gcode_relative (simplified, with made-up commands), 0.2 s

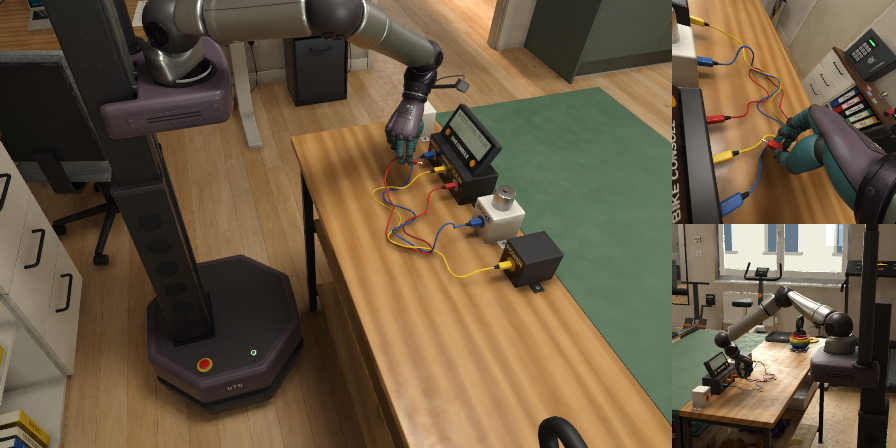R 544 -160 83, 5 -4 -100, -70 -71 0, 6, tips 15 35 124, 24 56 125, 6 56 125, -10 43 56, -22 42 51. Base. Camera 101 -1018 816, 20 67 -71, 96 -28 1

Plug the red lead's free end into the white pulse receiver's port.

G91 G1 X0.0 Y0.0 Z0.0 A0.0 B0.0 C0.0 S0.0
M100 (base) 0.0 37.7 0.1
